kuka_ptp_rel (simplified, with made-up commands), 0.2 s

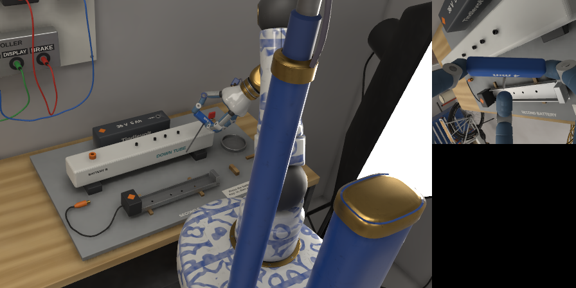R joints 15 27 -22 119 60 62 70, 466 -76 997, 30 57 -76, -75 -34 -56, 57, tips 0 -49 146, 43 29 146, -8 5 137. Torso joints 581. Base. Camera -475 548 1797, 65 -46 -61, -50 -86 11

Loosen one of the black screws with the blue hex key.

PTP_REL {A1 -1.88, A2 -4.45, A3 2.67, A4 3.93, A5 3.27, A6 -5.15, A7 -10.37}
GRIP(42.2)
